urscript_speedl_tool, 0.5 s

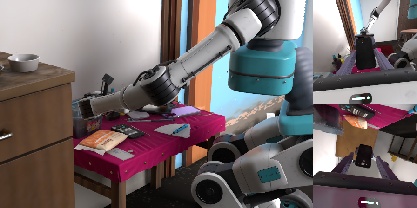R -2 545 1762, -53 10 -84, 85 9 -52, 82. L -52 540 1680, 52 10 85, 85 1 -52, 68. Base. Camera 706, 1 32 95, 100 -2 0

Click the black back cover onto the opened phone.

speedl(in_tool([0.027, -0.019, -0.044, -0.02, 0.22, -1.44]), a=5) # right
rq_move(91) # right
speedl(in_tool([-0.029, 0.012, -0.002, 0.82, -0.12, -0.01]), a=5) # left
rq_move(140) # left
set_base([0.000, 0.000, 0.000])
